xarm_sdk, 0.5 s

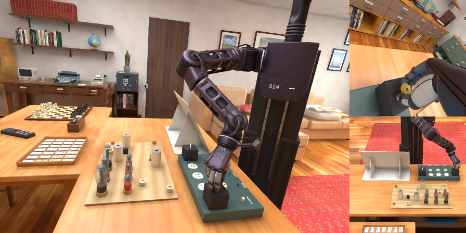R 497 -128 909, 0 0 -100, 98 -17 0, 16, tips 14 24 105, 19 52 105, 5 53 106, -9 36 47, -18 35 43. Base. Camera 1006 -31 1259, -85 -44 -28, -48 87 8
arm.set_servo_cartesian([496.9, -127.6, 909.3, -179.8, 0.0, 80.0])
arm.set_gripper_position(166)
arm.move_thumb(14.2, 24.4, 104.6)
arm.move_index(19.3, 52.4, 105.5)
arm.move_middle(5.1, 53.2, 105.8)
arm.move_ring(-8.5, 35.6, 47.0)
arm.move_little(-18.2, 34.8, 42.8)
base.move(0.0, 0.0, 0.0)

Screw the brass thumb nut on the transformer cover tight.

arm.set_servo_cartesian([495.5, -127.3, 909.8, -179.8, 0.0, 52.1])
arm.set_gripper_position(206)
arm.move_thumb(14.3, 21.4, 104.5)
arm.move_index(19.3, 55.0, 105.7)
arm.move_middle(5.5, 56.0, 106.0)
arm.move_ring(-8.4, 35.2, 47.0)
arm.move_little(-17.6, 34.0, 43.7)
base.move(-0.1, -0.1, 0.0)
